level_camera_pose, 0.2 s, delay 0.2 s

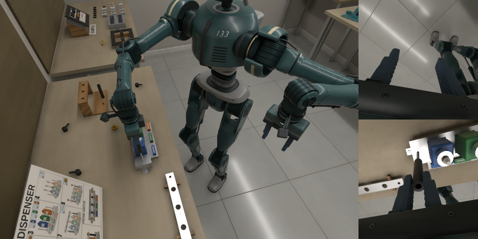R -178 664 497, 2 100 0, -27 0 96, 16. L 305 578 419, 0 100 1, -71 -1 70, 60. Base. Camera 1687, -1 74 67, 100 2 0
R456666374502600500473500596016 L576645355500600501429499570060 B500500500

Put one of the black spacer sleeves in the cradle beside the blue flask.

R456681374502600500473501596014
